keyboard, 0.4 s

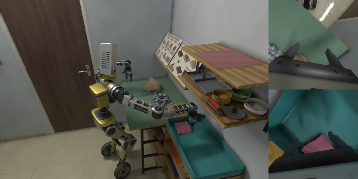R 459 985 960, 19 98 3, -34 10 -93, 99. L -104 862 1601, 1 100 0, -56 0 83, 90. Base. Camera 1826, -3 53 85, 100 5 0

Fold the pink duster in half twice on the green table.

R> a3 r4 e3 j1 x7
